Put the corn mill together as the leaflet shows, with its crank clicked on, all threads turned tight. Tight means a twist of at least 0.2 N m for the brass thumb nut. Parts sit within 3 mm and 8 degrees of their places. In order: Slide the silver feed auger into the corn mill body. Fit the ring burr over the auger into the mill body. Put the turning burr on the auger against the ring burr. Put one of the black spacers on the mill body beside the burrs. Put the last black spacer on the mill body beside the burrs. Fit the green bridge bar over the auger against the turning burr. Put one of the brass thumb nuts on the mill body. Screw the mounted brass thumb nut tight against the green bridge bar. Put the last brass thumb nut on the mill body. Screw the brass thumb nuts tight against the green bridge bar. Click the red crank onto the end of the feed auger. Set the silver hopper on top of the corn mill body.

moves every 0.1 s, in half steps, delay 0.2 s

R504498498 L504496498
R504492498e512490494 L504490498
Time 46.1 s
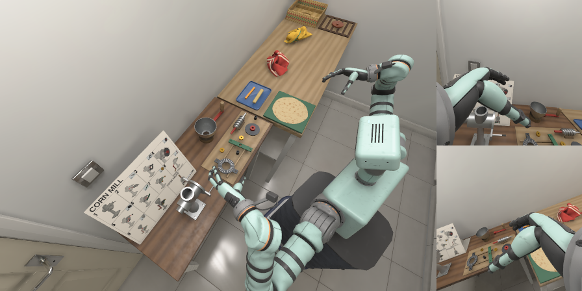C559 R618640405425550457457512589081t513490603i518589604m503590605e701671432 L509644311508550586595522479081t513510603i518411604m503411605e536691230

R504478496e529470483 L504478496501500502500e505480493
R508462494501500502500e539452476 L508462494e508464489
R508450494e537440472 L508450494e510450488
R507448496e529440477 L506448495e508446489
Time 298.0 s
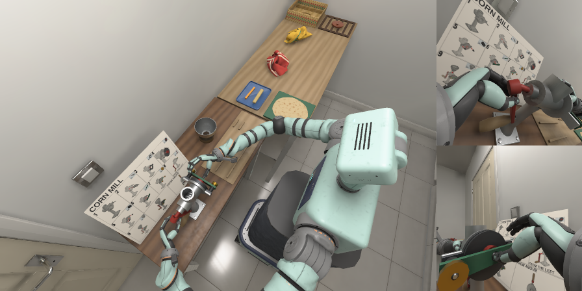C559 R478697333455533417422440518052t513506605i518572605m503572605e579701401 L459708290549512586587492452012t513472604i516447605m503448604e513675202

Lt504480492i500514495m500507497
Lt501493498i500505499m500502499
Rt500503500 Lt500501500i500499500m500499500
Lt501501500i500499500
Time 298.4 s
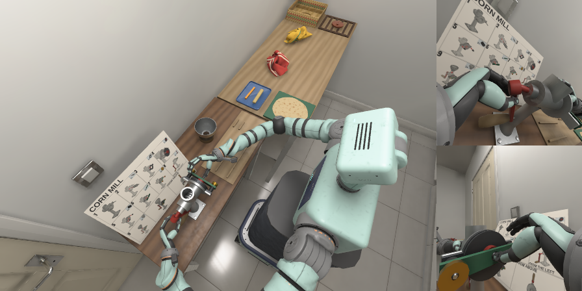C559 R478697333455533417422440518052t513506605i518572605m503572605e579701401 L459708290549512586587493452012t511472604i516447605m504447604e513675202

Lt501501500i500498500m500498500
Lt501502500i500498500m500498500
Rt500503499 Lt501507500i500494500m500494500
Lt502515500i500489500m500486501
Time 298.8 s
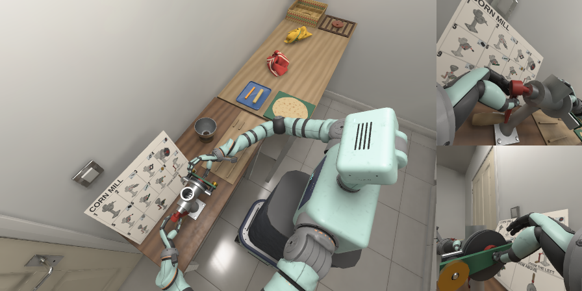C559 R478697333455532417422440518052t513507605i518572605m503572605e579701401 L459708290549512586587493452017t511474604i516445605m503445604e513674202

Lt501514500i501488500m500486501
R502496499t500503500 Lt501509500i501493500m500492501
Lm500499500
Lt500501500m500501500
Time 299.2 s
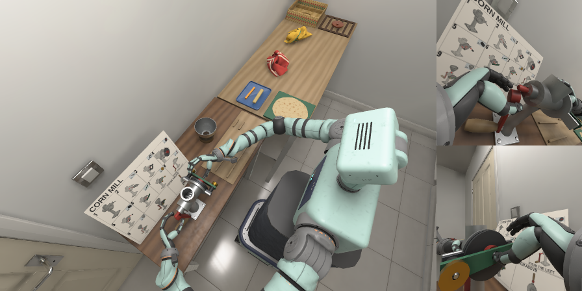C559 R478697332455532417422440518052t513506604i518572605m503572605e579702401 L459708290549512586587493452042t513487604i517434605m503432605e513674202

L499496498500502500500
Rt500504501 L488492490506514499500
L475486485513526500500
L460476504518536500500
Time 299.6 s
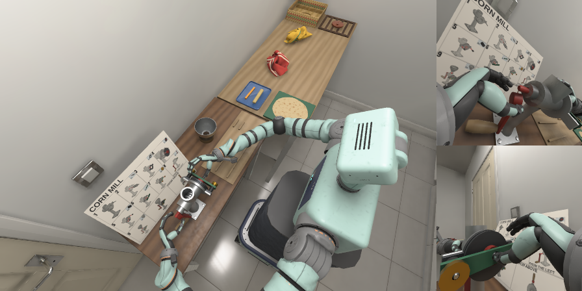C559 R478697332455532417422440518052t512506604i518572605m503572605e579702401 L459708290551512585586493450044t513489604i517433605m503432605e513674202

Rt501504500 L454470525519540498500
L476476527512526497500
L500486518
L510492506
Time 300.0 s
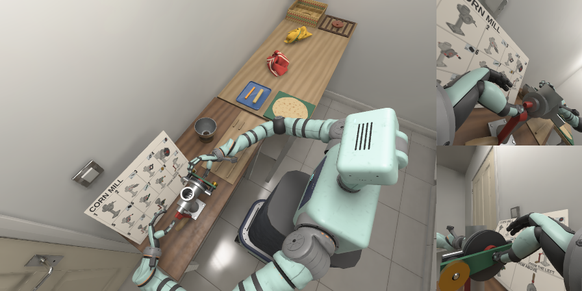C559 R478697333455532417422440518052t513506605i518572605m503572605e579702401 L451703291571501570570500429044t513489604i517433605m503432605e502682218

L508494503
L505496502
hold
hold
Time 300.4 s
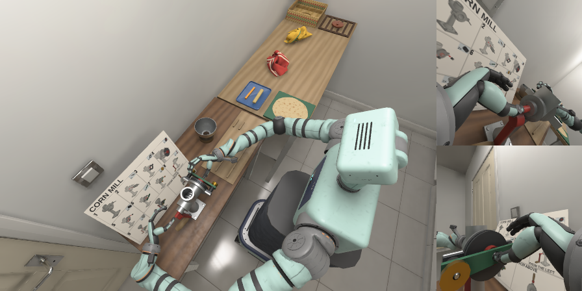C559 R478697332455532417422440518052t512507604i518572605m503572605e579702401 L451702293572500569569500428044t513489604i517433605m503432605e501682220

hold
L500496496t500497500i500503500m500503500
L500498491502500499500t500494500m500502500
L502506486505500496500t501482497i500511499m500506499
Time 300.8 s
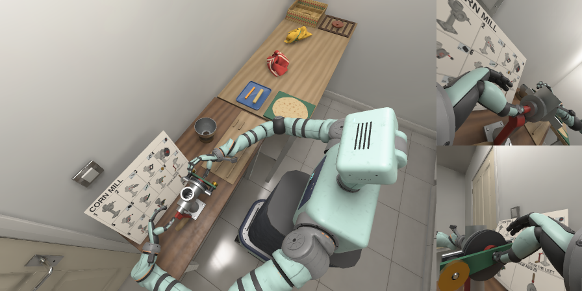C559 R478697333455532417422440518052t513507604i518572605m503572605e579702401 L451702293572500569569500428044t513489604i517433605m503432605e501682220

L506516481505498493500t500496500i500503500m500502500
Rt501505500 L515528481510496488500t500503500i500499500m500501500
L523534484514494484500m500498500
L527538487514494484500m500499500
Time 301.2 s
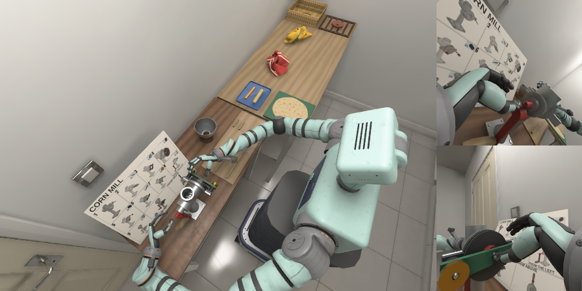C559 R478697333455532417422440518052t513507604i518572605m503572605e579702401 L452705290571495570570499429028t513479604i517440605m503437605e502684220

L528536489513494485500
L522526489510496488500
L514516493507498492500
L508506498
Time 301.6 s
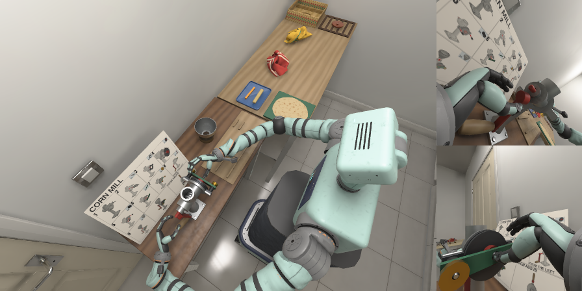C559 R478697332455532417422440518052t513507604i518572605m503572605e579702401 L457713287566479572573498432037t513485604i517436605m503435605e506691218

hold
hold
hold
L504498505t500495500i500504500m500504500
L507498510
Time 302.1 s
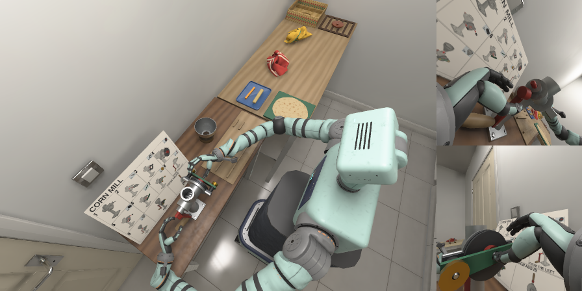C559 R478697333455532417422440518052t513507604i518572605m503572605e579702401 L458715286565476572574498432037t513486604i517436605m503435605e508693218

L511498514i500504500m500505500
L516498519499502503500t501492499i500505500m500502500
L518498523t500500501i500501500
L515498522499502503500t501491498i500506499m500503499
